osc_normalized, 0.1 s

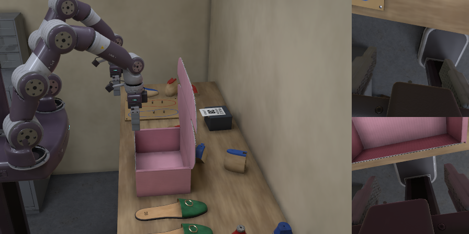R 413 -17 255, 0 0 -100, 0 -100 0, 94. L 335 361 221, 0 0 -100, 0 -100 0, 94. Base. Camera 421 -1293 949, 10 88 -47, 99 -11 0

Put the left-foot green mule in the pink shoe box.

[-0.005, -0.097, -0.008, 0.000, 0.000, 0.000, -1.00, 0.000, 0.000, 0.000, 0.000, 0.000, 0.000, -1.00, 0.000, 0.000, 0.000]
